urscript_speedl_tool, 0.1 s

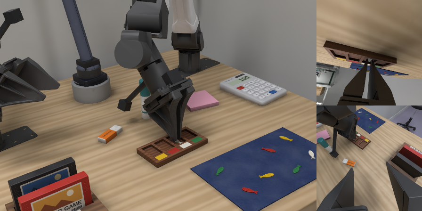R -228 313 708, 77 61 -17, -9 -16 -98, 75. L 8 449 744, 44 76 -48, 72 1 69, 8. Camera 468, -3 45 89, 100 6 0

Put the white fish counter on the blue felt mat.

speedl(in_tool([0.000, 0.000, 0.000, 0.00, 0.00, 0.00]), a=5) # right
rq_move(0) # right
speedl(in_tool([-0.023, 0.005, -0.019, 0.05, 0.02, -0.02]), a=5) # left
rq_move(231) # left
